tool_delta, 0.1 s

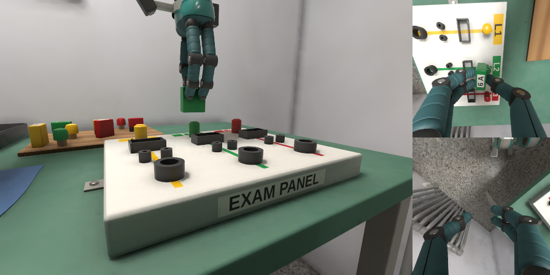R 379 -60 162, -2 100 0, -97 -2 26, 34, tips 0 -26 145, 12 25 146, -12 25 147. L -22 -14 335, -1 100 0, -38 -1 93, 12, tips 0 14 145, 12 -15 147, -12 -15 147. Base. Head 14 12. Camera 101, 0 20 98, 100 0 0

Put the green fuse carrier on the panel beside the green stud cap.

R500500500500500500501t500500500i500500500m500500500 L490473510501501492488t500483492i500513495m500513495 B500500500 E499500
